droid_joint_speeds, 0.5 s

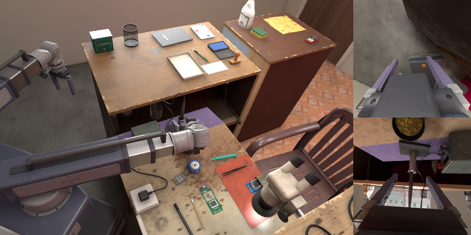R joints 52 60 42 52 -84 -85, 521 -473 892, 69 40 -61, -50 87 0, 80. L joints 0 51 59 0 -90 0, 560 171 799, 0 0 -100, 0 -100 0, 80. Torso joints 547. Camera -126 -601 1666, 64 16 -75, 33 -94 8

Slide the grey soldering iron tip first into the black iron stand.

[0.16, -0.006, -0.005, 0.11, -0.12, -0.11, 0.00, 0.00, 0.000, 0.000, 0.00, 0.00, 0.00, 0.00, 0.000]
